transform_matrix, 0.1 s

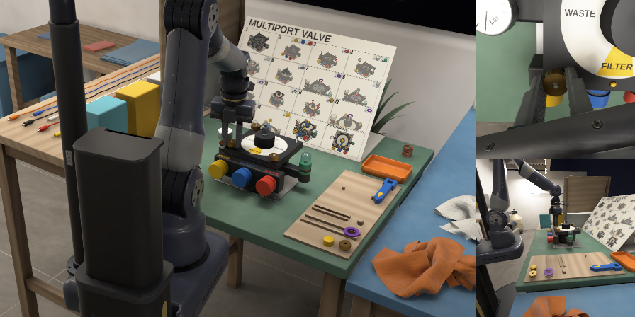R 430 -6 120, 0 0 -100, 11 -99 0, 24. Base. Camera -966 -470 870, 84 27 -48, 32 -95 4
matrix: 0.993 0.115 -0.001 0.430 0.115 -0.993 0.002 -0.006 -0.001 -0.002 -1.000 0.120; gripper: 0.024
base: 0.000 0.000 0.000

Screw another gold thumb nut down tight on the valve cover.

matrix: 0.929 -0.369 0.000 0.429 -0.369 -0.929 0.002 -0.005 -0.001 -0.002 -1.000 0.120; gripper: 0.000
